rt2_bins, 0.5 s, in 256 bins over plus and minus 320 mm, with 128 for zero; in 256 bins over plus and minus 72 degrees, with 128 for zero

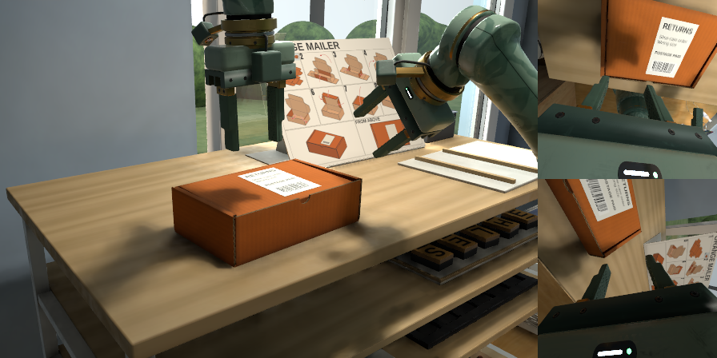R 444 -34 154, 76 -6 -64, 64 -6 77, 60. L 491 159 166, 0 -4 -100, -8 -100 4, 60. Base. Camera -29 582 322, 72 -62 -31, -65 -76 0

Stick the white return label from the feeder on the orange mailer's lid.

0 128 128 128 128 128 128 116 126 139 134 130 127 128 117 128 128 128
